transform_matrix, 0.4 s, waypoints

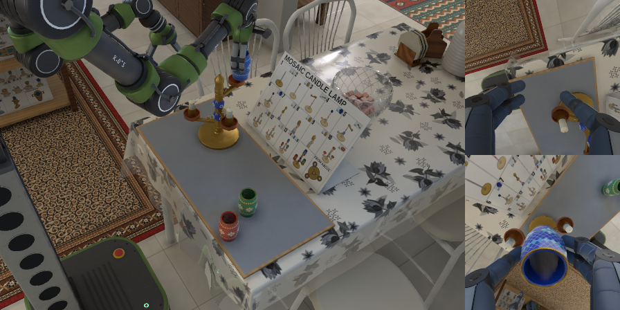R 641 21 1108, 0 0 -100, -71 -71 1, 50, tips 0 -34 145, 12 34 147, -12 33 146. L 504 285 988, 0 0 -100, 93 -36 0, 50, tips 0 34 146, 12 -33 146, -12 -33 147. Base. Camera -29 -922 1892, 40 57 -72, 84 -54 3
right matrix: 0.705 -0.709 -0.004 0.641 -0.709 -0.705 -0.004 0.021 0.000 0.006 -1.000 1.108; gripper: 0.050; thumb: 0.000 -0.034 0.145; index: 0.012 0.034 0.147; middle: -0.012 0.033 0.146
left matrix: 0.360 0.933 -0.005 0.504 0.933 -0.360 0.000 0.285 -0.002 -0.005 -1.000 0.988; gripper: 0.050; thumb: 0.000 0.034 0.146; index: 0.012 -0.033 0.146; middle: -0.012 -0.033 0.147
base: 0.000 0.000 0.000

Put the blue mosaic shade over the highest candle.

right matrix: 0.763 -0.647 0.002 0.665 -0.647 -0.763 0.002 0.093 0.001 -0.003 -1.000 1.108; gripper: 0.036; thumb: 0.000 -0.022 0.142; index: 0.012 0.024 0.145; middle: -0.012 0.023 0.145
left matrix: 0.360 0.933 -0.005 0.504 0.933 -0.360 0.000 0.285 -0.002 -0.004 -1.000 0.988; middle: -0.012 -0.033 0.146
